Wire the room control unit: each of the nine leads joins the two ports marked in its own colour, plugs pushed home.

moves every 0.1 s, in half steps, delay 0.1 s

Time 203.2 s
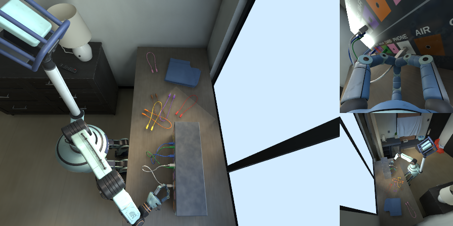C563 R505786265570502572530590468001t500491632i505503628m492506633e439714263

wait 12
R506500501
R498500502
R490502502
R484500501
Rt500507495i496498498m510492492
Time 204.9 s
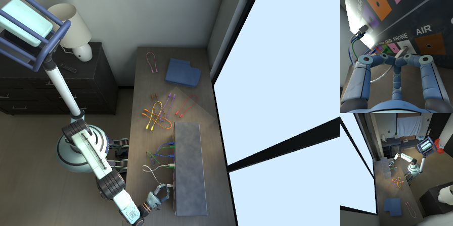C563 R505786265570502572530590468001t500491633i506503629m493507633e438713263

hold
hold
Rt500508495
R498500500
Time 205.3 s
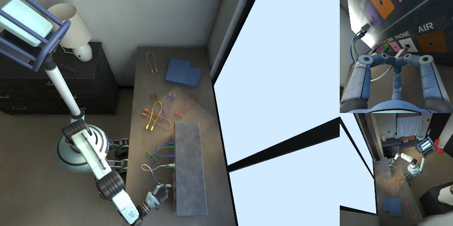C563 R503786265570502572530590468001t500491633i506503629m493507634e438713263

R498502500504498499500
R500502502508496499500
R506502501508496499500
R510500500
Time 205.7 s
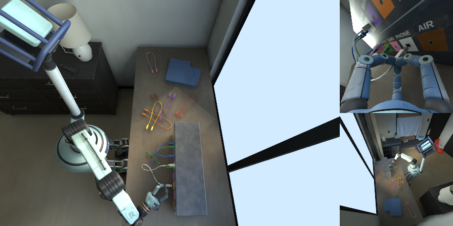C563 R503786265569500573531591471001t500491633i506503630m493507634e438715263

R510500500
R510500500
R510500500
R510500500
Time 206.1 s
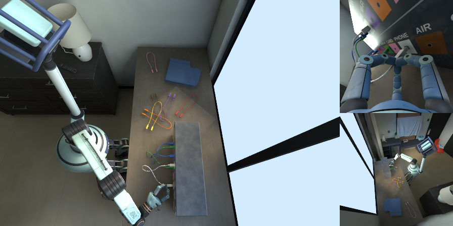C563 R505786265568498573532591473001t500491633i506503630m493507634e439717263

R508500501
Rt500509494i494497496m511491490
R506500499t500510493i493496495m512490489
Ri492496494m514489488
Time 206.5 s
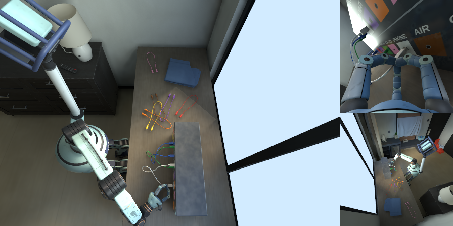C563 R506786265568498573532591473001t500491633i506503629m493507634e439717263

hold
hold
R506498499t500513491i490494492m516488485
R510498498t500518485i483490484m523484476
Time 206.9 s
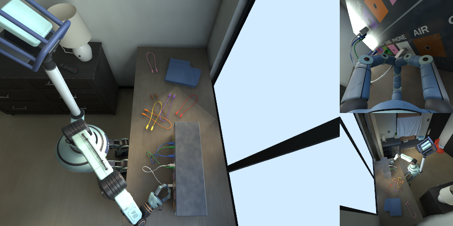C563 R507786265568498574532591473001t500491633i506503629m493507634e439717263

R512500500500502500500t500520483i481489481m524483472
R512500500
R514500501m525483472
R516500501
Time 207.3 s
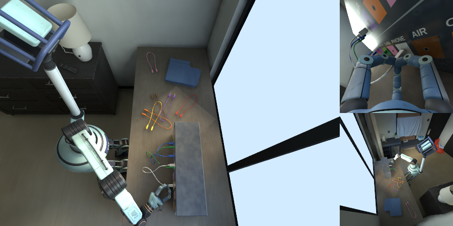C563 R507786265568498573532591473000t500492633i505503629m493507634e440718264

R518500501
R516500499
hold
hold
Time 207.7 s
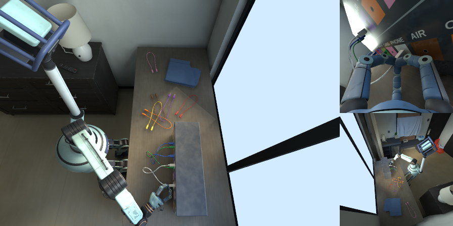C563 R508786265568498573532591473000t500491633i505503629m493507634e440718264

R508500501
R502500500
R500500500
R498500500
R498500500
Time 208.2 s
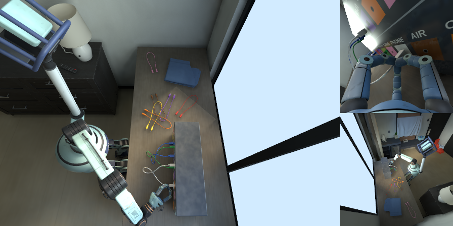C563 R508786265568498573532591473000t500492633i505503629m493507634e440718264

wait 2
R496500501t500518485i484490484m522484475
R494500499t500507492i494496493m511490486
R492500499t500494498i507504501m496499496
Rt500489500i512506503m490503499
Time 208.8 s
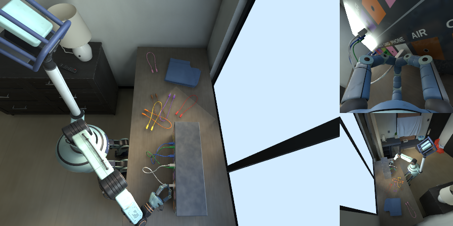C563 R508786265568498573532591473000t500492633i505503630m493507634e440717264

R494500499t500488502i511507504m488503500
R494500499t500492501m489504501
R491500498t500498500m496502500
R487498496
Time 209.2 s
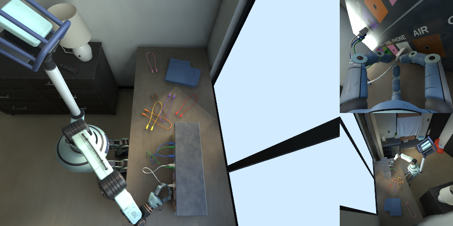C563 R506786265568498573532591473024t500480633i516509632m482510632e439717263

R483500495
R475500495m501499501
R455500488
R433494478498500502500
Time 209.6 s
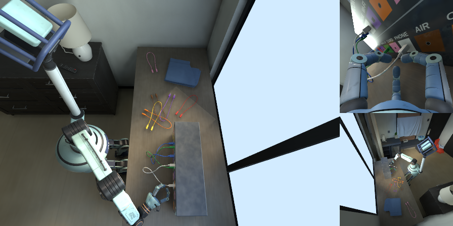C563 R502786264569498573532591473024t500481633i517510633m482510632e437716262

R417476471495500507500
R413454471490498514500
R419436489487498519500
R429424511486496523500
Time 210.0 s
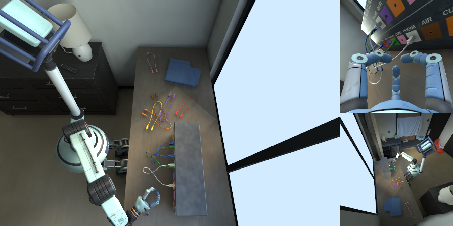C563 R486781258569505572526591469023t500481633i517510633m483510633e429706258

R447420542484494525500
R466426567484492523500
R483434584486490521500
R497442592488490521500
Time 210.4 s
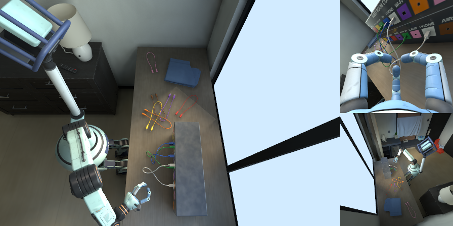C563 R473764268564526572510590458023t500481633i517510633m483509633e421673271

R506448601487490519500
R513456603489492516500
R519464602491492516500
R523470603491492516500
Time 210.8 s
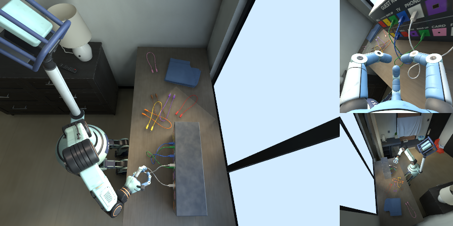C563 R475754290555541573501587451023t500481633i517510633m483509633e421656293

R527476603490492514500
R529480602490492514500
R531486602492492514500
R531490604492494512500
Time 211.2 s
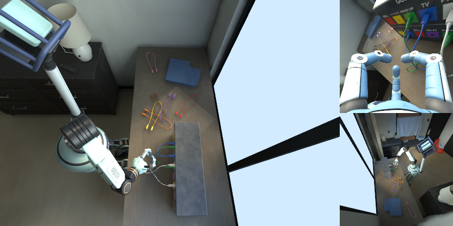C563 R481750313546552572495583444023t500481633i517510633m483509633e419648311

R531494604492494512500
R532496606492494512500
R532500606490494510500
R530504604490496510500
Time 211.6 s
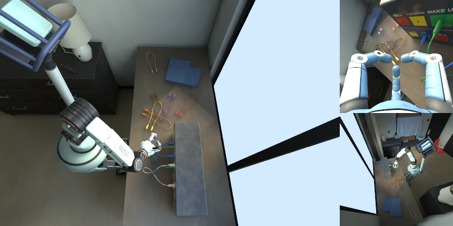C563 R486749333539559571490579439023t500481633i517510633m483509633e418645320

R529510602492496510500
R530516604494496509500
R529522600492498510500
R527528603492498510500
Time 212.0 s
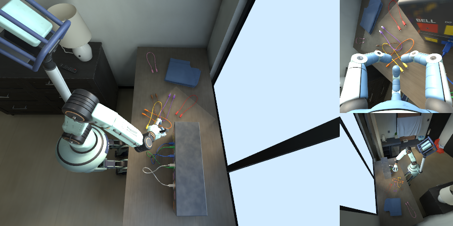C563 R493752359531567567486573433023t500481633i517510633m483509633e419645331

R527534601492498510500
R526536595493498507500
R520534584495498507500
R515530570495500505500
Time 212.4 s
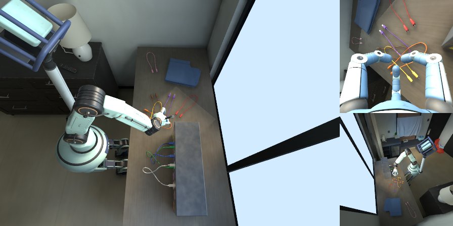C563 R499759380524573564482568429023t500481633i517510633m483509633e426650338

R510518541496500503500
hold
hold
hold
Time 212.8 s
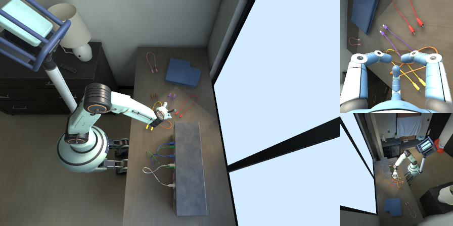C563 R500762387523575562481566427023t500481633i517510633m483509633e428651341

R505514528498500502500
R511528557497500505500
R514538577495500505500
R516542585493500505500
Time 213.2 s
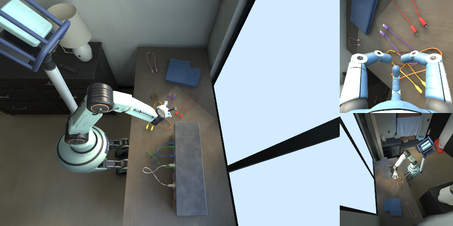C563 R501765393521576561480565426023t500481633i517510633m483509633e431653343

R514546589494500503500
R512548589494500503500
R511550590494502503500
R511550592496502503500
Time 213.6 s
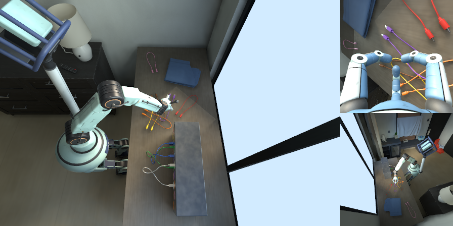C563 R504775412518580558478560423023t500481633i517510633m483509633e438662354

R510550586498502502500
R507548572498502500500
R504546554
R503542536
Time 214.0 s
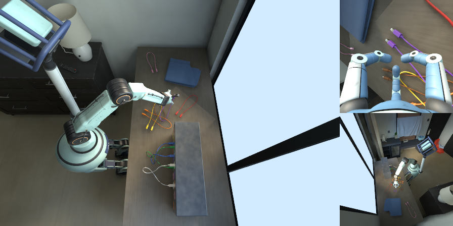C563 R506786430517582555476558422023t500481633i517510633m483509633e444673365

R504536520500500500500
R504528509
R501516504
hold
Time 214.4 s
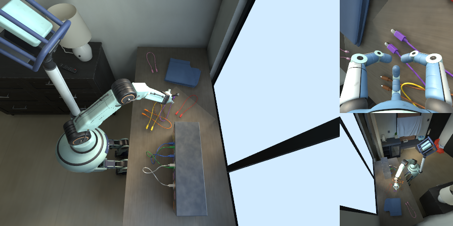C563 R507794435517582555475557422023t500481633i517510633m483509633e446679369

hold
hold
R509516517
R516530532
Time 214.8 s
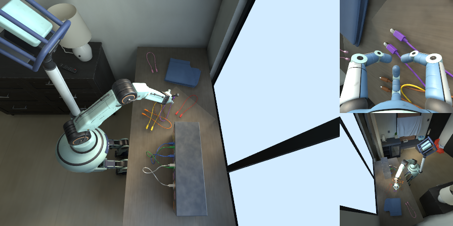C563 R507795436517582555476557422023t500481633i517510633m483509633e447680370

R512534530
R507526517
R503516508
R501512504
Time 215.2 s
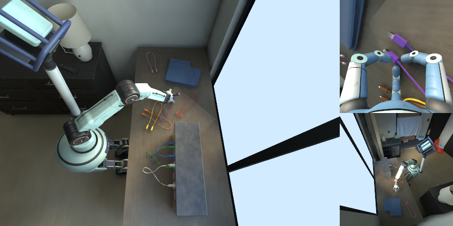C563 R509800441517582555476557422023t500481633i517510632m483509633e449687373

Rm500501500
R499512504t500505500i497499501m505499500
hold
R501512506t500499500i496499501
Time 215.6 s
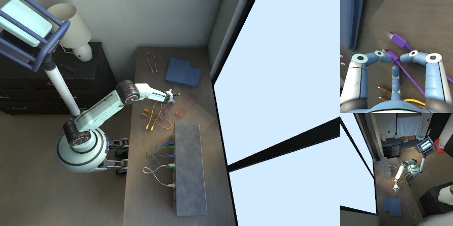C563 R509801441518582554475557422020t500482633i516508632m484508632e449687373

Rt500499500i495499500m505498500
Ri495499500m504498500
Ri495499500m505498500
Ri495499500m500501500
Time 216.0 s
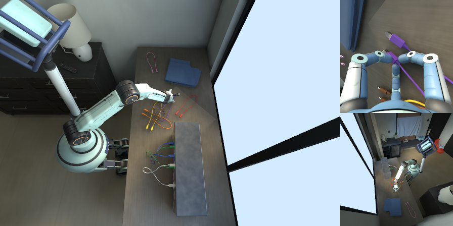C563 R509801441518582554476557422014t500481632i513505633m489505633e449687373

Ri495499500
Ri495499500
Ri495499500
Rt500503499i495500497m504499498
Rt500504498i495499496m506498497
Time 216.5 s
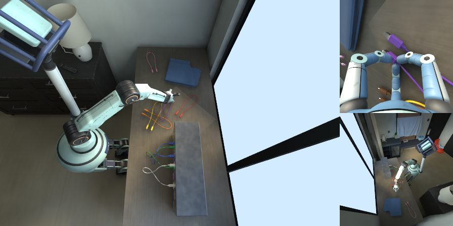C563 R510801441518582555476557422011t500482631i510503632m489505632e449687373

Ri495499496
R496506503
R498498502t500503500
R499492504
R498484502t500502500i494499497
R500480500t500503499i493498496m506498497
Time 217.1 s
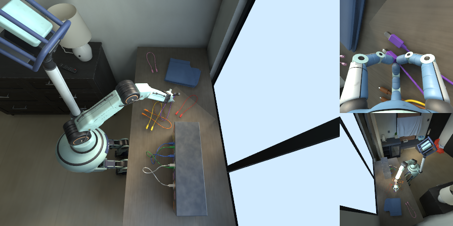C563 R509800441517582555476557422008t500484631i510503632m491505632e449687373

R500480500i492498496m507497496
R500482500t500503499i492497495m508497496
R500484500t500503499i491497495m508496495
Rt500503499i491497494
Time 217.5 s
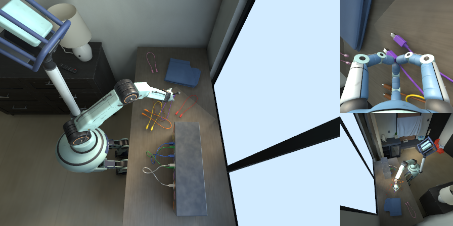C563 R509796441517582555476557422006t500487630i510503633m491504632e447683372

R500498500t500503499i490497494m509496495
Rm509496494
hold
Rt500502500i490497494m509497494
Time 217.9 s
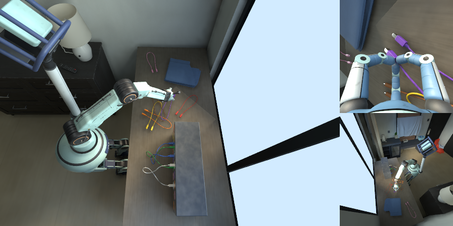C563 R509795441517582555475557422004t500489630i509502633m491503633e447683372

Rm510497494
R500480498502500498500t500502500i489497493m511497493
R499450496501502494500i488497492
R497418486502502489500t500502500i488496492m511496493
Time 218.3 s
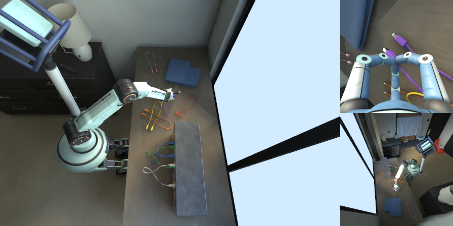C563 R509792441518581555476558422002t500491629i509502633m491502633e445679371

R495396474504502487500
R495384462504502489500m512496492
R493382452504502489500t500503498i486496490m513496491
R492386447504502487500t500505498i485495489m515495490
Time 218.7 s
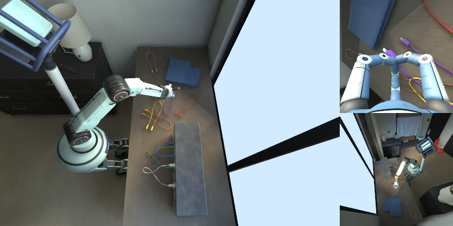C563 R509772436526578557479562424002t500491630i509501634m491502633e438667365

R493388442504502487500t500505497i484494488m516494488
R491390443504502489500t500505497
R493390440504502487500t500505497i483494488
R491390443506504487500
